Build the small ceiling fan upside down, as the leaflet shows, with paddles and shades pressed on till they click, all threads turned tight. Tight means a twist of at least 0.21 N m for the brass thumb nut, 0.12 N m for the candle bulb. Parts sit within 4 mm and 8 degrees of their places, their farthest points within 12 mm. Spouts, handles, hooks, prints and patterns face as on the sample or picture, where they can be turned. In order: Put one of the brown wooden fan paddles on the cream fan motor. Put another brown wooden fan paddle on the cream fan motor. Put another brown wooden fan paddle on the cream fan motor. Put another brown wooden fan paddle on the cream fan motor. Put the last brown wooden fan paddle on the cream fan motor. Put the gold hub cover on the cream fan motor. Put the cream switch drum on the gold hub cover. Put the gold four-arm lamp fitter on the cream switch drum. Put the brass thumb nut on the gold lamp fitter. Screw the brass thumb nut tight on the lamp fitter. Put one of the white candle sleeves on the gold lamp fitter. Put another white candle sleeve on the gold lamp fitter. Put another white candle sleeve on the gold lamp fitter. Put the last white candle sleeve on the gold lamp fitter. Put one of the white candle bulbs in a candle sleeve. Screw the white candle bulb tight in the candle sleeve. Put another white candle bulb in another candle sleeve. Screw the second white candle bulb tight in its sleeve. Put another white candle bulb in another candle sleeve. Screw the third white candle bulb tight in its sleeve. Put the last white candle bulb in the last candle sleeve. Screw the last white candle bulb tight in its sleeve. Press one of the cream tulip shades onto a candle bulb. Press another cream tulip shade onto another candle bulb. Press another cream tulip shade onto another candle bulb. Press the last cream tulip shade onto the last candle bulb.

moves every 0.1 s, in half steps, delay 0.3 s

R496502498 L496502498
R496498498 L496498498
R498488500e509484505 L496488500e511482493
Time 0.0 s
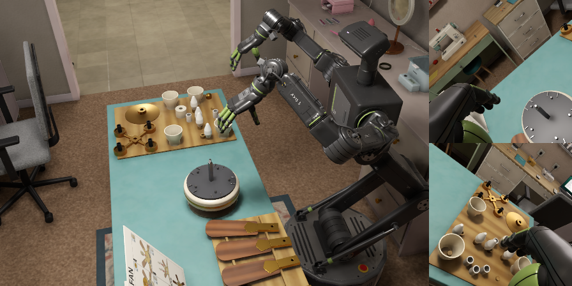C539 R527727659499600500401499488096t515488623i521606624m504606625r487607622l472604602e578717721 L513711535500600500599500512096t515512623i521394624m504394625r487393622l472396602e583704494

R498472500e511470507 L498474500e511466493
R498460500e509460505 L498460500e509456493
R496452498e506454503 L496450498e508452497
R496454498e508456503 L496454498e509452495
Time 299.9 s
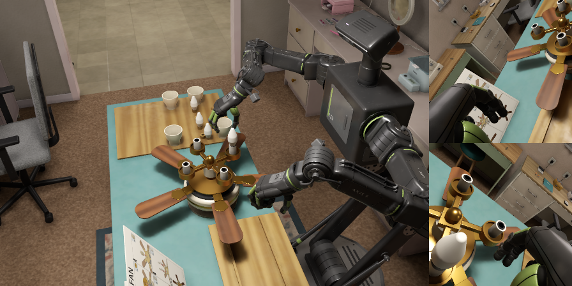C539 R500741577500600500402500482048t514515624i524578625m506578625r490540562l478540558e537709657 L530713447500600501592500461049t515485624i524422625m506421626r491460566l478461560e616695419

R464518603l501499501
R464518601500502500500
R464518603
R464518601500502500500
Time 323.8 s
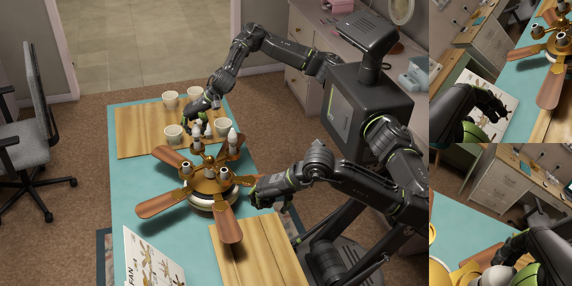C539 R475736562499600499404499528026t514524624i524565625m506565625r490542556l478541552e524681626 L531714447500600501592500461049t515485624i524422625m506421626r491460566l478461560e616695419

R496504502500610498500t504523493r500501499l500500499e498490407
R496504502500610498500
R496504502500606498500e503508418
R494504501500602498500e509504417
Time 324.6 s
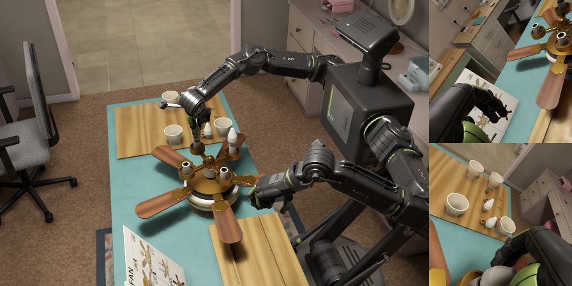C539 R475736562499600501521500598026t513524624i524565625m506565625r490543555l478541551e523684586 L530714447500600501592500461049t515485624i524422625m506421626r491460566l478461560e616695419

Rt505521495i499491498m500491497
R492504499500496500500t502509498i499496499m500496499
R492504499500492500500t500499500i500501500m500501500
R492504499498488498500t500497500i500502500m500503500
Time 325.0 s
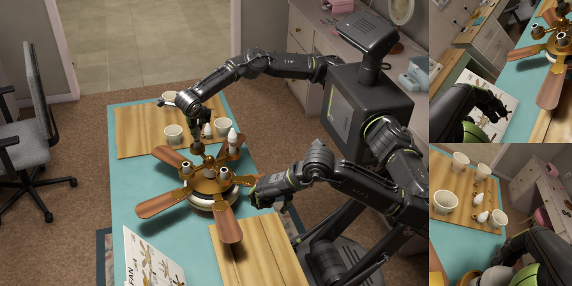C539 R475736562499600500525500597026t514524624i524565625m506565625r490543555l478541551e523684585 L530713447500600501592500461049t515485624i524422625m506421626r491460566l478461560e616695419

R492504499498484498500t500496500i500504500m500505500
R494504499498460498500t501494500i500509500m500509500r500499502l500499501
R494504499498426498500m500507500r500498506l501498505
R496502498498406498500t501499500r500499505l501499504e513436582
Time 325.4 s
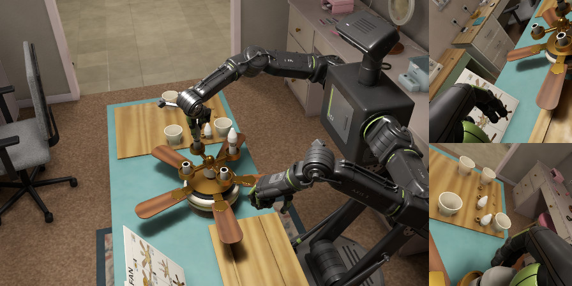C539 R475736562499600501518500598031t513521624i524566625m506567625r490543555l478541551e523683586 L530714447500600501592500461049t515485624i524422625m506421626r491460566l478461560e616695419

R498502498500402498500t501502500r500499507l501499506
R498504500500402500500
R496504500500402500500r500499504l501499504e518466595
R496504500500402498500r500500502
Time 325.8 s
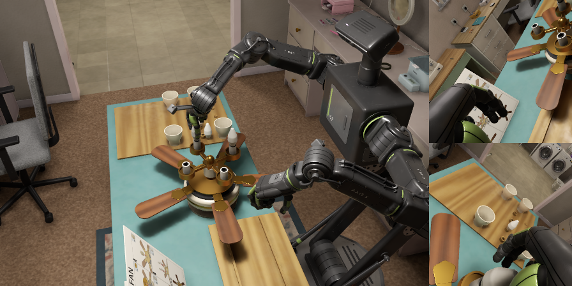C539 R474736562499600500454500589042t515518624i524575625m506575625r490541562l478540556e525673601 L531713447500600501592500461049t515485624i524422625m506421626r491460566l478461560e616695419

R498504498500402498500
R498504498498402498500e523500599
R496504500498404500500
R496504500498406500500
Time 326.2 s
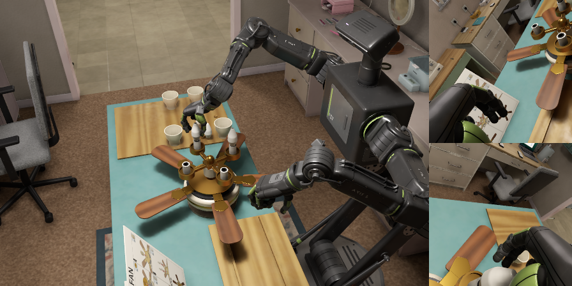C539 R475736562499600500406499535041t515519624i524575625m506575625r490540566l479539559e527671620 L530714447500600501592500461049t515485624i524422625m506421626r491460566l478461560e616695419

R496504500500408498500e520526575
R496504502500412498500
R496504502498418500500
R496504502498420500500
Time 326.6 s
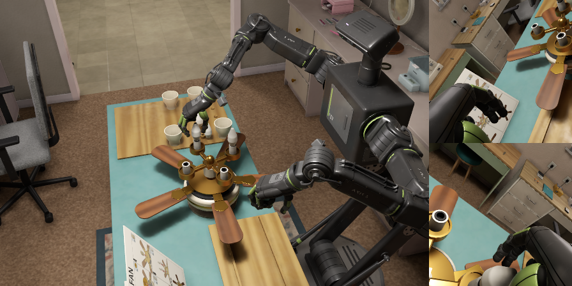C539 R475736561500600500407500464041t515519624i524575625m506575625r490540566l479539560e530676636 L530714447500600501592500461049t515485624i524422625m506421626r491460566l478461560e616695419

R494502499500420500500e493568525
R496504500500420500500e483586508
R496506504500414500500e479584490
R496504504500406500500
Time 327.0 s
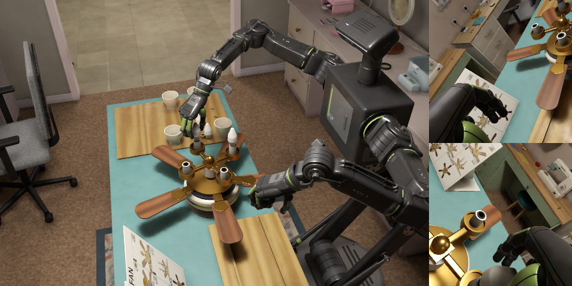C539 R475736561500600499437499422041t515519624i524575625m506575625r490540566l479539560e530684641 L530713447500600501592500461049t515485624i524422625m506421626r491460566l478461560e616695419

R496502502500426500500
R496502498500466502500
hold
R496502502500500500500
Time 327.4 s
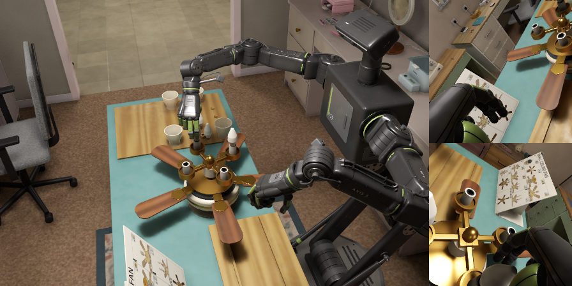C539 R475736561500600499501499400041t515519624i524575625m506575625r490540566l479539560e523701634 L530714447500600501592500461049t515485624i524422625m506421626r491460566l478461560e616695419

hold
Rt500501500i500499500m500498500
R494504499500502500500t500505500i500495500m500495500
R496504500500506498500t500505500m500495500
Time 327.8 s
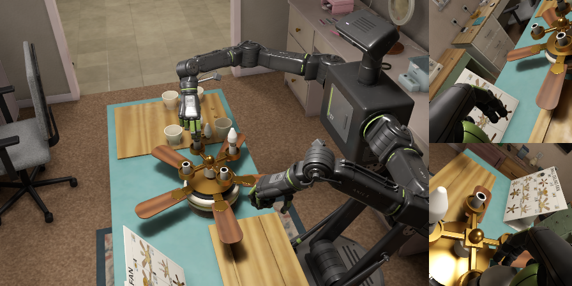C539 R475736561499600499505499400041t515519624i524575625m506575625r490540566l479539560e523701633 L531713447500600501592500461049t515485624i524422625m506421626r491460566l478461560e616695419

R496502502500508498500t500505500i500495500m500495500
R496502502500506500500t500499500i500495500m500495500
Ri500495500m500495500
R496502500500502500500i500495500m500495500
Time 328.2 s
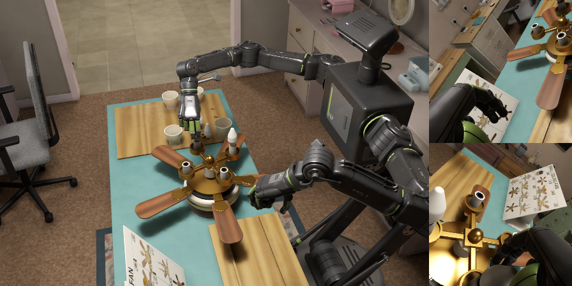C539 R475736561500600500502500400033t515522625i524570625m506570625r490540566l479539560e523701633 L530714447500600501592500461049t515485624i524422625m506421626r491460566l478461560e616695419

R494502501500504500500t500501500i500499500m500499500
R494504503500504500500t501510498i499496499m500496498r500500499l500501499
R496504504500510500500t502518496i499493498m500493497r500500497l500500498
R496504502500520500500t502522494i498489497m500490496l501500497
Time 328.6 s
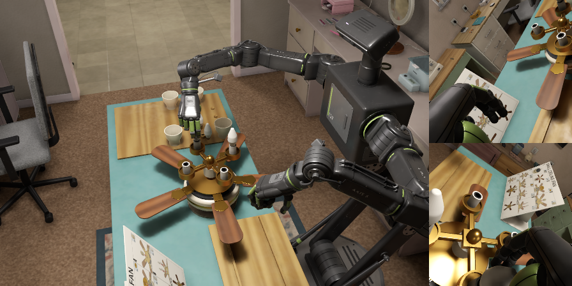C539 R475736561500600500499500400030t515521625i524565626m506566626r490540566l479539560e523701634 L530714447500600501592500461049t515485624i524422625m506421626r491460566l478461560e616695419

R494502501500542500500r500500497l501500497e521476543
R494502501500568500500t502521494i498488496m499488495r500500497
R494502501500582500500m499489496r500500497l501500498e529456546
R494502501500584500500r500500497l500500498
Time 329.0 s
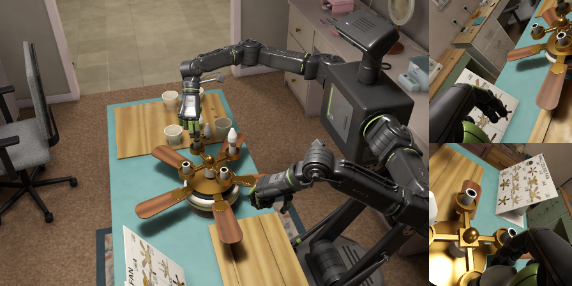C539 R475736561500600500487500401026t514524624i524565625m507565625r490540563l479539557e524701636 L530714447500600501592500461049t515485624i524422625m506421626r491460566l478461560e616695419

R494502501498584500500
R496502502498586500500r500501497l500501498e512454503
R496502502500588498500e504450484
R494504501500592498500
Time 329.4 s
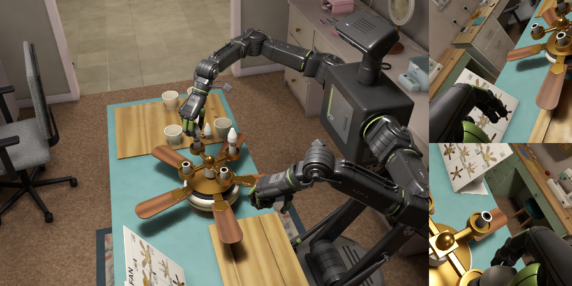C539 R475736561500600500434500425026t514524624i524565625m506565625r490540560l479539554e528693642 L531714447500600501592500461049t515485624i524422625m506421626r491460566l478461560e616695419

R496504502500600500500r500501498l500501499e490458449
R496502502500606500500
R496502502500610500500
R496504502500610500500i499489497r499501499l500501499e484482412
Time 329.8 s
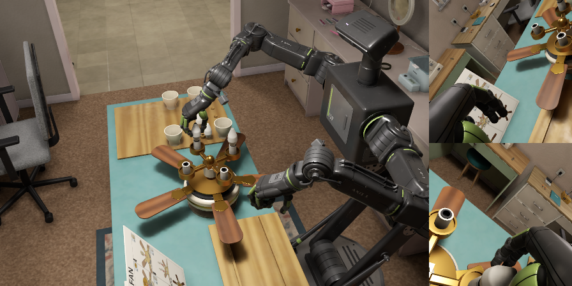C539 R475736561500600499400500492026t514524624i524565625m506565625r490541557l479540552e527683634 L530714447500600501592500461049t515485624i524422625m506421626r491460566l478461560e616695419

R496504502500608500500
R496504502500610498500e492494409
R496504502500610498500e498494409
R496504502500610500500t504522494i498490497r500501500e502500414
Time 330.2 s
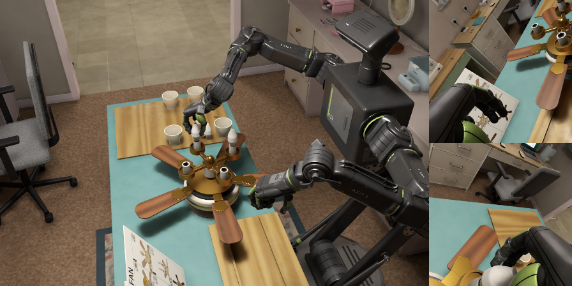C539 R475736562499600499426499567025t514524624i524564625m506565625r490542556l478542551e522681614 L530714447500600501592500461049t515485624i524422625m506421626r491460566l478461560e616695419

R496504500500608500500e505508418
R494504499498596498500e511504425
R492504499498562500500
hold
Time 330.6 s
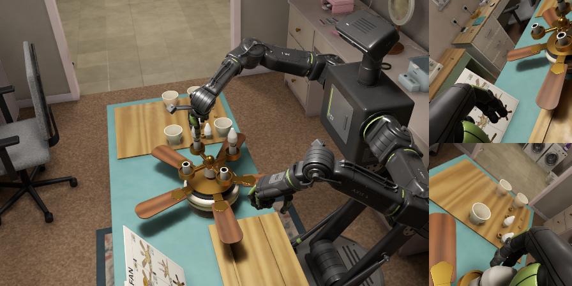C539 R475736562498600500497500600025t513524624i524564625m506565625r490543556l478542551e522683593 L530714447500600501592500461049t515485624i524422625m506421626r491460566l478461560e616695419

R492502499
Rt506522495
hold
hold
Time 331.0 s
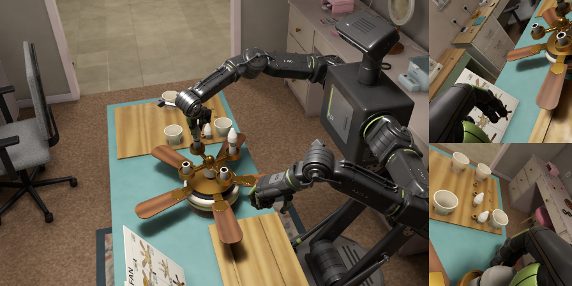C539 R475736562498600500525500597025t513524624i524564625m506565625r490543556l478542551e523685586 L530714447500600501592500461049t515485624i524422625m506421626r491460566l478461560e616695419

R492504499500496500500t502511497i499495498m500495498
R492504499500492498500t499500500i500499500m500499500
R492504499500488498500t499498500i500502500m500502500
R492504499500478500500t499496500i500504500m500504500
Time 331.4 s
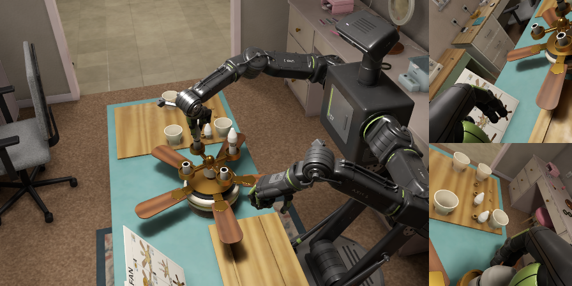C539 R475736562498600500523500597026t514524624i524565625m506565625r490543556l478542551e523684586 L530714447500600501592500461049t515485624i524422625m506421626r491460566l478461560e616695419

R492504499498448500500t500493499i500510499m500510499r500499502l500499501e506450553
R494504501498418500500r500497503l501497503e508438573
R496502502500404498500t501499500i499505500m500505500r500499505l500499504
R496502500500402500500r500499503l501499503
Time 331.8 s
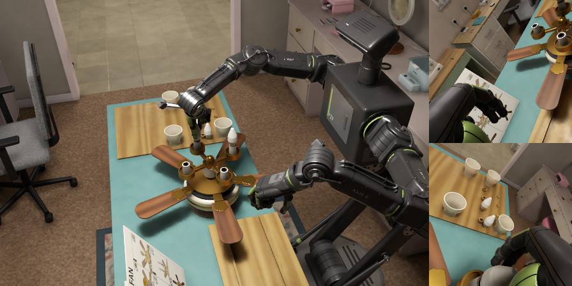C539 R475737562499600500502500600036t514519624i524570625m506570625r490543556l478541551e523681590 L530714447500600501592500461049t515485624i524422625m506421626r491460566l478461560e616695419

R496504500500402500500r500500502l500501504e518458591
R496504500500402498500r500500502l501499504
R498504500500402498500r500500502l501499504
R498504498498402500500r500500502e521494601
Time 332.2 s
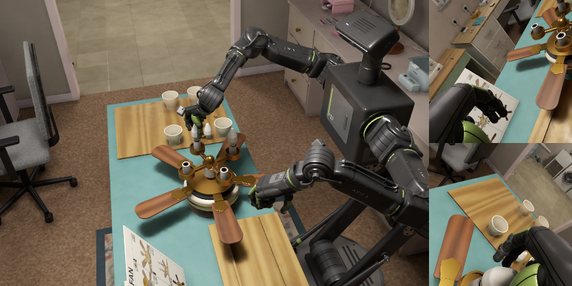C539 R475736562499600499442500581043t514518624i524575625m506575625r490541561l478540555e524674603 L531714447500600501592500461049t515485624i524422625m506421626r491460566l478461560e616695419

R496504500498404500500r500500502
R496502500500404500500r500500502
R496504500500406500500r500500502e523522583
R496506500500410498500
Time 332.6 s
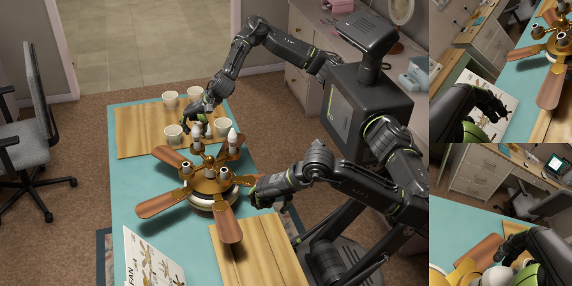C539 R475736561499600499402500521042t515518624i524575625m506575625r490541563l479539559e527672622 L530713447500600501592500461049t515485624i524422625m506421626r491460566l478461560e616695419

R496504500498414498500
R496502502498420498500
R496504502500420500500
R494504499500418500500e492566519
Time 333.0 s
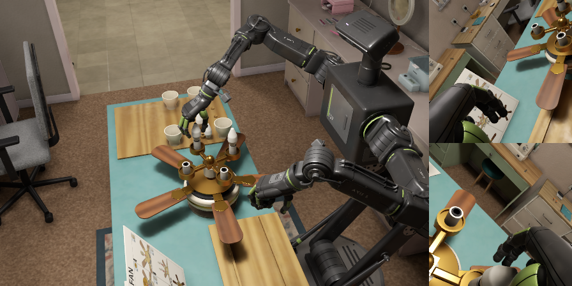C539 R475736561500600500412500453042t515518624i523575625m506575625r490541565l479539560e530677637 L530714447500600501592500461049t515485624i524422625m506421626r491460566l478461560e616695419

R494504501500416500500e483584504
R496506504500412500500
R496504502500410500500
R496500500498438500500
